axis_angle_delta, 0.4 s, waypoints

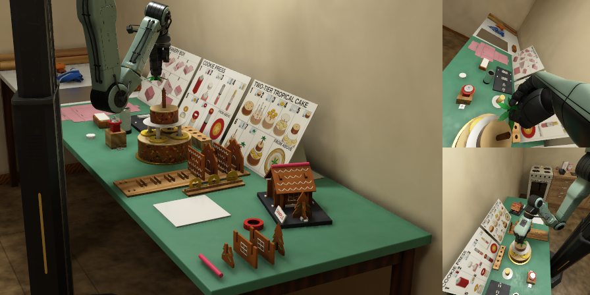R 266 329 312, 0 1 -100, 11 99 1, 6, tips 20 44 148, 31 69 149, 8 69 150, -13 51 67. Base. Camera 175 -2182 855, 12 94 -32, 99 -13 0

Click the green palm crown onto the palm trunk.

position: 2.4 -4.1 -0.7; rotation: -0.24 -0.10 -0.97 2.7; gripper: 0.0; thumb: 0.1 0.8 -0.3; index: -0.1 -0.4 -0.1; middle: 0.0 -0.3 -0.2; ring: 0.0 0.0 0.0
base: 0.0 0.0 0.0
